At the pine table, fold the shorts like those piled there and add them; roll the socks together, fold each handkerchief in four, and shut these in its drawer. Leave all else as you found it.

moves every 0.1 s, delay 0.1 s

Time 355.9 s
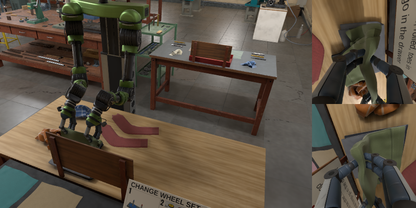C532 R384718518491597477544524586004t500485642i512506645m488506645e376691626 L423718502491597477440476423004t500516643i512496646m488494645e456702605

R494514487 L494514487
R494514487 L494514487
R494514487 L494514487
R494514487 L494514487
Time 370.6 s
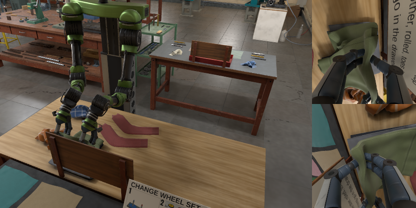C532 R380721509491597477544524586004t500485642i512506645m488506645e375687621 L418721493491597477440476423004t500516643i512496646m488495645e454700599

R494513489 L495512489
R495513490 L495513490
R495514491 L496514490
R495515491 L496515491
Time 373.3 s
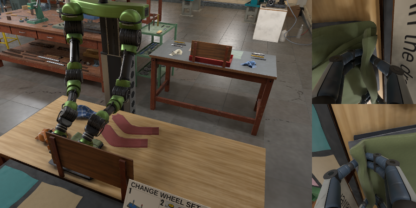C532 R375742497491597477544525586027t500475644i512519646m488520646e374676609 L414742481491597477440476423026t500524645i512481646m488482646e452695592

Ri500516501m500516501 Lt500514501i500483500m500477500
Rt500496500i500511500m500511500 Lt500504500i500488500m500481499
Rt500501500i500508500 Lm500485500
Lt500498500
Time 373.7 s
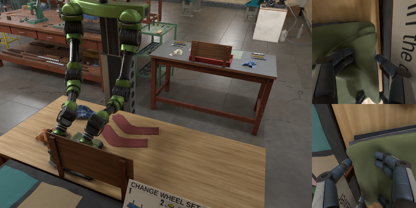C532 R375742497491597477544525586052t500464645i512533646m488534646e374676609 L414742481491597477440476423054t500536646i512465646m488464645e451695592

R500499502499500500500t500501500i500503501m500503501 L500500502499500500500t500496499i500502500m500500501
R500498502498500501500t500505499i500496500m500496500 L500499502498500501500t500490498i500509499m500509500
R500497503497500501500t500501500i500499501m500498501 L500498502497500501500t500499500i500502500m500502501
R500496503496500501500t500504500i500498500m500498500 L500496502497500501500t500497500i500502500m500502501
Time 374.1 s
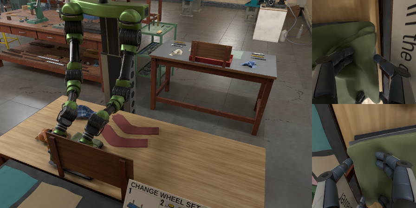C532 R375741497490596475544526586048t500467645i512532646m488533646e374677610 L414741481490596475441474424044t500529644i512470646m488468645e452696592

R500496502496500501500t500508499i500495500m500495500 L500496502496500501500t500492499i500505500m500505500
R500495502496500502500 L499495502496500502500
R500494501496500502500t500505500 L499495502496500502500t500495499i500504500m500504500
R500495502496500502500i500497500m500497500 L500495501496500501500t500498500i500502500m500503500
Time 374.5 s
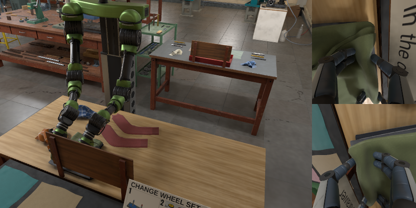C532 R375740497488595471544531584037t500474644i512528646m488529646e374680613 L414740481488595471441470425033t500523644i512474646m488471646e452697595

R500496502497500501500 L500496501497500501500t500500501
R499495502t500493501i500503501m500503501 L500495501t500501501m500500501
R499493501t500492500i500506500m500506500 L499493501i500500501
R499490500499500500500t500493500i500506500m500505500 L499490501499500500500
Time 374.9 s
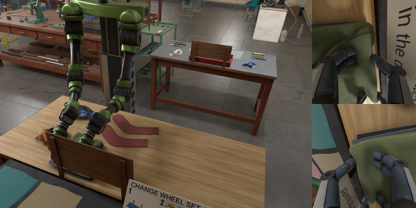C532 R375739497488594469543533584043t500470645i512529647m488530647e374681614 L414739481488594469442468426034t500524645i512474646m488472646e453698596

R499485500m500503500 L499485500t500507501i500496501m500498500
R499481501 L499481500t500510501i500493500m500495500
R499477501 L499477501
R499476502 L499475502
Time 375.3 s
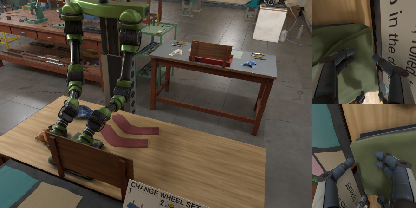C532 R375733497488594468543534583049t500466645i512533646m488533647e374682615 L414733481488594468441467426046t500532646i512469647m488468647e453697595

R500475502 L500474502
R500474503 L500474503
R501474505 L501474504
R501474506 L501474506
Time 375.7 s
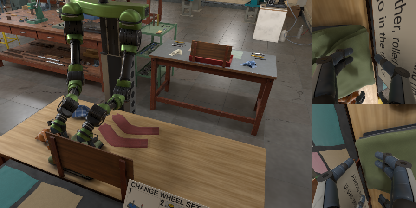C532 R375724497488594468543534583049t500466645i512533646m488533647e374682615 L414725481488594468442467426049t500534646i512467646m488467647e452697594

R502475508 L502475507
R503476510 L503476509
R503477511 L503477511
R504479512 L504478513
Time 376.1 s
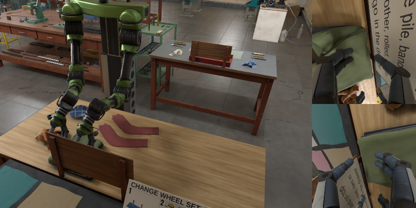C532 R376716500488594468543534583049t500466645i512533646m488533647e374683617 L415716484488594468442467426050t500534646i512467646m488467647e453697595

R504481513 L504480513
R503484512 L503484512
R502487509 L502488509
R501492506 L501492506
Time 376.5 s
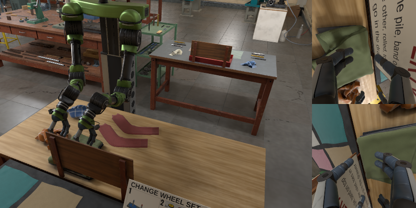C532 R377711504488594468543534583049t500466645i512533646m488533647e375685619 L416711488488594468442467426050t500534646i512467646m488467647e453698596

hold
hold
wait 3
L499498502
hold
